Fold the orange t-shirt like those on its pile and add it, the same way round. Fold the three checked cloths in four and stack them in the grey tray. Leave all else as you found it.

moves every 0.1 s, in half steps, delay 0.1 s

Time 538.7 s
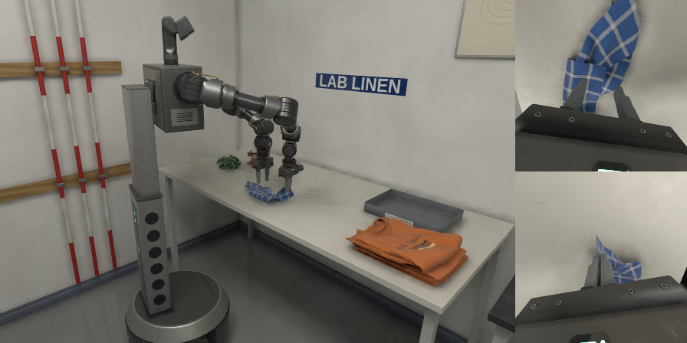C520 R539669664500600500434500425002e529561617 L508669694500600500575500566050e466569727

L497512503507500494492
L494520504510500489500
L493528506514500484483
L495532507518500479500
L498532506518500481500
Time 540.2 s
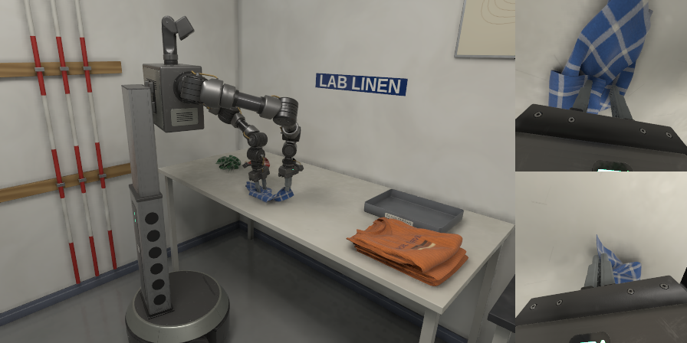C520 R539669664500600500434500425002e529561617 L507682696516598514573479565033e462580724

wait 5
L498502499500500500496
L497502497500500500490
L495502496
L495500496500500500490
L495500496500500500496
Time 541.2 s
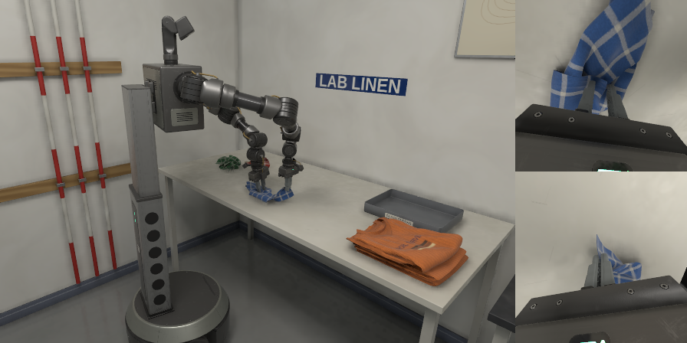C520 R539669664500600500434500425002e529561617 L506682695516598514573479565019e462580724

L495502496500500500493
L495502496
L493502495500500500494
L494500493500500500494
L492502493
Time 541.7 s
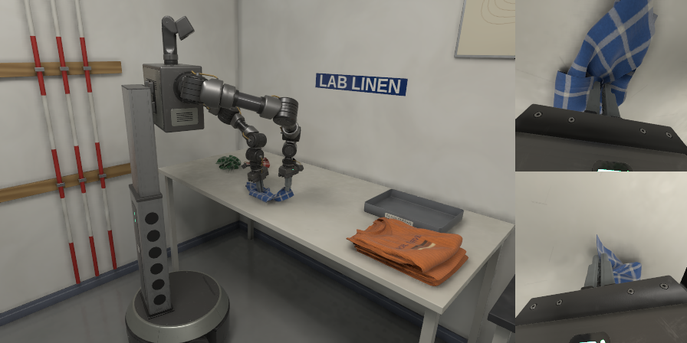C520 R539669664500600500434500425002e529561617 L505683694516598514573479565004e461580724

hold
hold
hold
L500494500
L499488502499500502500
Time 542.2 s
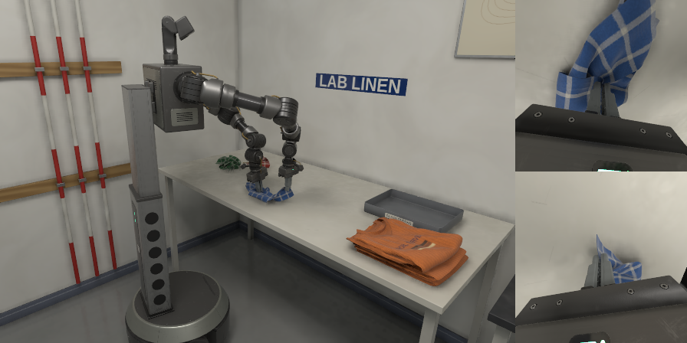C520 R539669664500600500434500425002e529561617 L504683693516598514573479565004e461581723

L499474504497500503500
L501464504496500505495
L501456504493502506500
L501454504493500508500
L498454506493500508500
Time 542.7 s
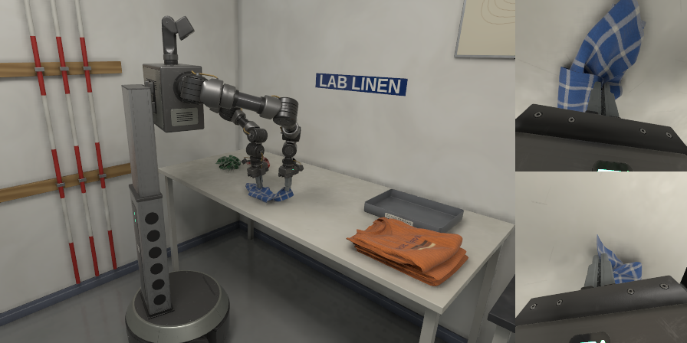C520 R539669664500600500434500425002e529561617 L504676694512599511574484565003e463577727

L499456504495500507500
L499468504496500505500
L499478504
hold
L500496500499500502500
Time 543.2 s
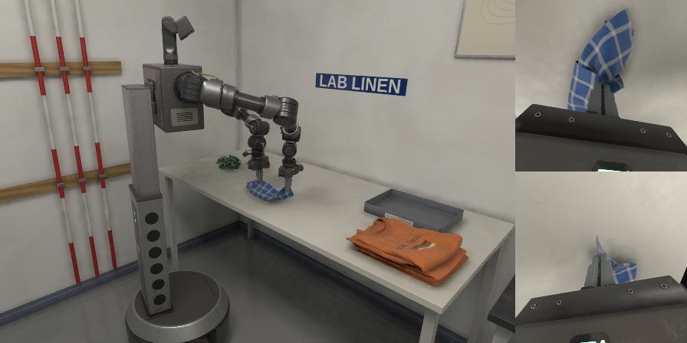C520 R539669664500600500434500425002e529561617 L504667695508599507574489566003e464572732

hold
hold
hold
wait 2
L499506497501500498500
L499514497504500495500
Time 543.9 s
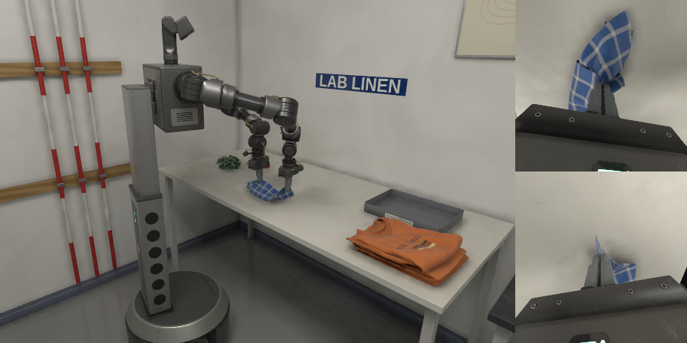C520 R539669664500600500434500425002e529561617 L504668695508599507574489566003e465572732

L498528495507500492500
L498540493510500489500
L498550493514500484500e493528468
L500550494516500480500
L502538494516500480500
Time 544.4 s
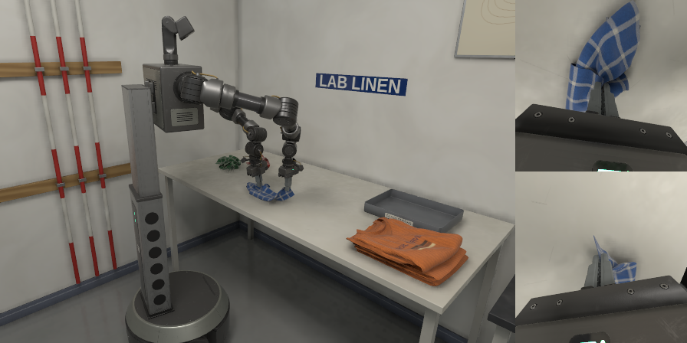C520 R539669664500600500434500425002e529561617 L504677694518597516573476564003e463577726

L503524499515500482510e484534479
L504512501510500489500e486528491
L502506505506500496522e489520502
L506500507
L508498507500500500509
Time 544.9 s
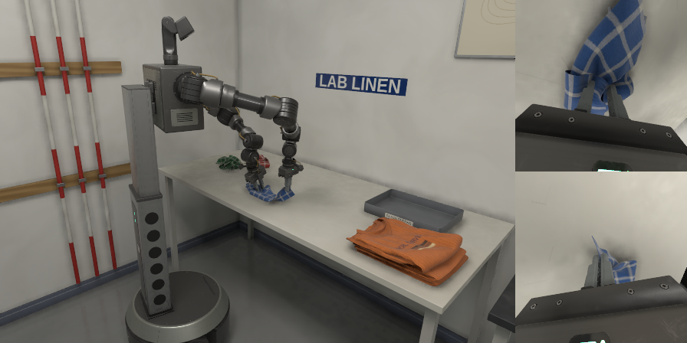C520 R539669664500600500434500425002e529561617 L505680694525594523570466562025e461583723

L509496510
L511494510
L508496507
L506498507
hold
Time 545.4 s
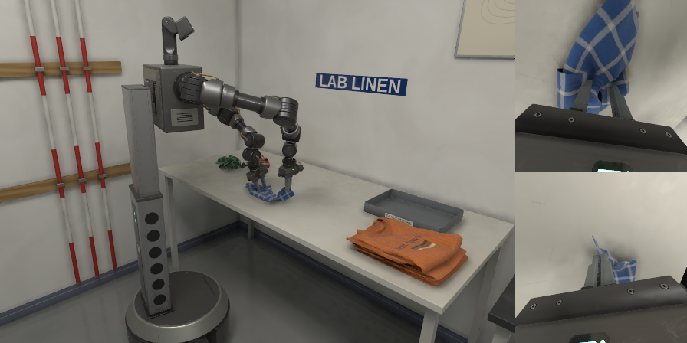C520 R539669664500600500434500425002e529561616 L507680696525594523570466562034e461582724

L499498502500500500503
hold
hold
L500500500
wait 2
L496500505
L490500509500500500494
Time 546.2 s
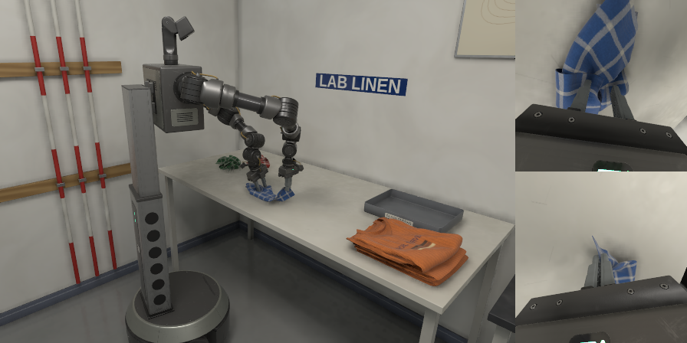C520 R539669664500600500434500425002e529561616 L507680696525594523570466562037e461582725

L491500507
L493500502500500500488
L495500496
L493500495500500500496
L493500495
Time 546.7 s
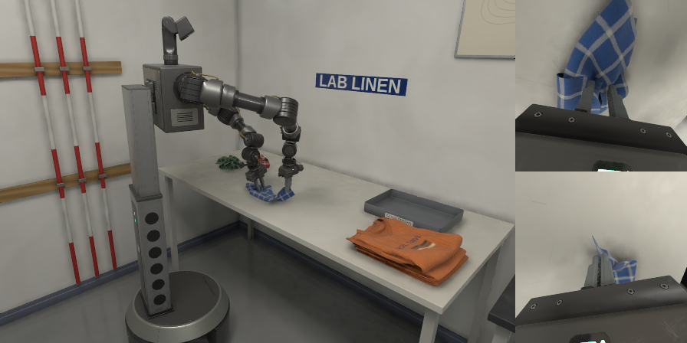C520 R539669664500600500434500425002e529561616 L505680697525594523570466562025e461582726

L495500496500500500493
L495502496
L494502493500500500493
L492502493500500500493
L493500491
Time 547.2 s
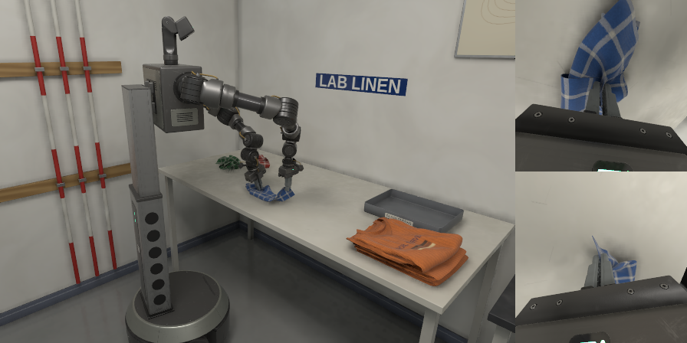C520 R539669664500600500434500425002e529561616 L504680696525594523570466562004e460583726

hold
hold
hold
L499496502499500502500
L499488502497500503500
L499476502493500506500
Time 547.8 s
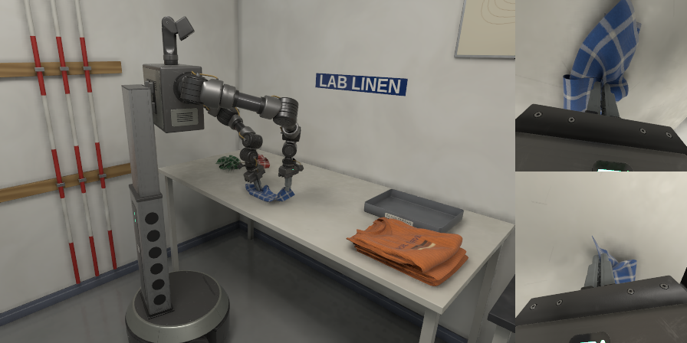C520 R539669664500600500434500425002e529561616 L503680695525594523570466562004e460583726

L499464504490500509500
L501456504489500513500
L500454506488500515500
L501454504486500514500
L501458504489500513500
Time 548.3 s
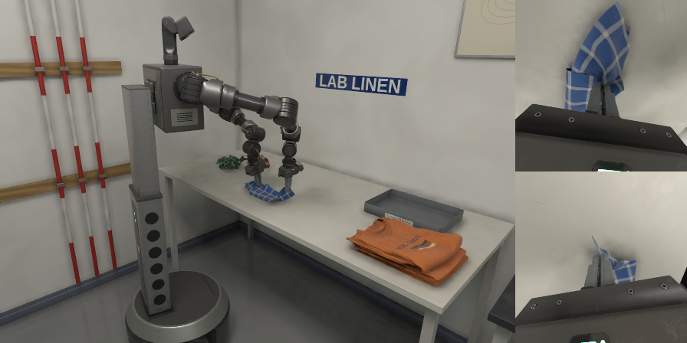C520 R539669664500600500434500425002e529561616 L503671696516598515573478565004e462577733

L501468504492500510500
L500480500495500507500
L498490499497500503500
hold
hold
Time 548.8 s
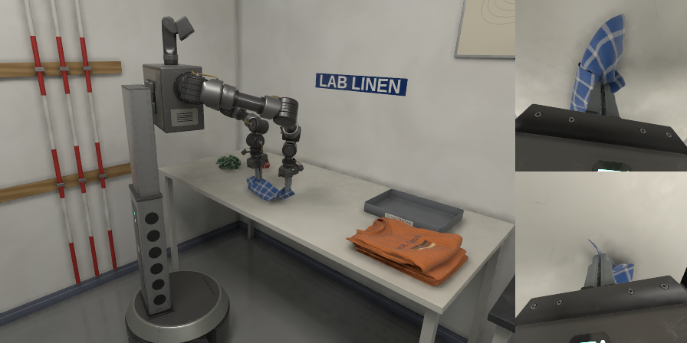C520 R539669664500600500434500425002e529561616 L503665696511599510574486566004e463574735

hold
R498498499 L497498497499498502500
R495498496 L491498490
R492496493501498498500 L480496478497496503500e502496494
R487494489501496498500 L472494466494494504500e505492491
R484494486503494499500 L466492458493490506500e507486486
